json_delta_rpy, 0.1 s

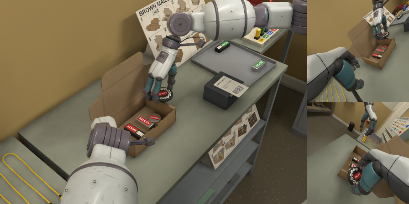R 746 -92 109, -1 0 -100, 0 100 0, 66, tips 22 13 153, 30 101 155, 5 98 154. L 671 249 156, 15 -9 -98, -85 50 -17, 47, tips 22 -24 153, 30 -92 154, 6 -92 155. Base. Camera 141 670 952, 48 -56 -68, -76 -65 0

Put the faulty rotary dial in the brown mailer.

{"right": {"position": {"x": -1.1, "y": 25.8, "z": -0.2}, "grip": 0.43}}
